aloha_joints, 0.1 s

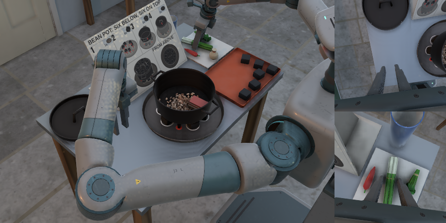R joints 93 44 -98 86 -94 73 -152, 728 -303 27, 20 5 -98, 26 -97 0, 44. L joints 102 63 -83 114 103 -104 53, 513 363 185, 1 0 -100, -1 -100 0, 29. Torso joints 569. Base. Camera -74 797 1040, 45 -50 -74, -74 -67 0
[1.785, 1.098, -1.443, 1.997, 1.790, -1.808, 0.926, 0.23, 1.621, 0.773, -1.712, 1.505, -1.633, 1.277, -2.655, 0.34, 0.569, 0.000, 0.000, 0.000]

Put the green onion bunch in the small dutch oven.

[1.785, 1.098, -1.443, 1.997, 1.790, -1.808, 0.926, 0.23, 1.619, 0.778, -1.710, 1.509, -1.635, 1.270, -2.655, 0.32, 0.569, 0.000, 0.000, 0.000]
